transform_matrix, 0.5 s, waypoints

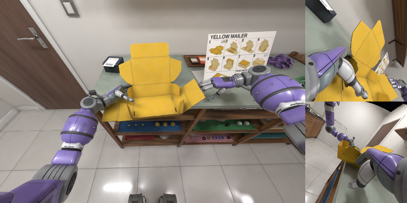R 530 -272 925, 3 47 -88, 5 88 47, 66, tips 15 7 124, 21 88 125, 4 87 125, -12 88 122. L 559 100 922, -3 -100 -5, -99 2 11, 96, tips 15 19 120, 21 -112 120, 4 -113 122, -12 -113 119. Base. Head 0 50. Camera 161 0 1316, 64 0 -77, 0 -100 0
right matrix: -0.998 0.052 0.029 0.530 0.060 0.882 0.468 -0.272 -0.002 0.469 -0.883 0.925; gripper: 0.066; thumb: 0.015 0.007 0.124; index: 0.021 0.088 0.125; middle: 0.004 0.087 0.125; ring: -0.012 0.088 0.122
left matrix: 0.110 -0.994 -0.026 0.559 -0.053 0.020 -0.998 0.100 0.993 0.111 -0.050 0.922; gripper: 0.096; thumb: 0.015 0.019 0.120; index: 0.021 -0.112 0.120; middle: 0.004 -0.113 0.122; ring: -0.012 -0.113 0.119
base: 0.000 0.000 0.000
head: 0.000 0.874

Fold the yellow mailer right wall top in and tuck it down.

right matrix: -1.000 0.026 0.015 0.529 0.030 0.874 0.485 -0.230 -0.001 0.485 -0.875 0.957; gripper: 0.070; thumb: 0.015 0.004 0.124; index: 0.021 0.090 0.125; middle: 0.004 0.089 0.125; ring: -0.012 0.090 0.122
left matrix: 0.110 -0.994 -0.026 0.558 -0.054 0.020 -0.998 0.100 0.992 0.111 -0.051 0.923; index: 0.022 -0.111 0.121; ring: -0.012 -0.113 0.118
